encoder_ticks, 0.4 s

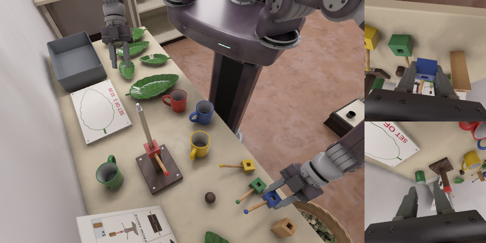R joints 33 29 24 133 -73 -46 -6, 367 -204 236, 50 50 -71, -70 72 1, 35. L joints 59 65 17 95 -88 -37 3, 365 435 67, 55 -26 -80, 45 89 1, 37. Torso joints 856. Base. Camera 644 333 694, -42 -38 -82, -65 76 -2
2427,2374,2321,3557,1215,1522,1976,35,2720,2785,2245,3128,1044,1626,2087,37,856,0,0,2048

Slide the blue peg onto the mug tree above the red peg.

2428,2374,2321,3558,1214,1522,1976,35,2582,2703,2223,3203,930,1620,2140,27,856,0,0,2048
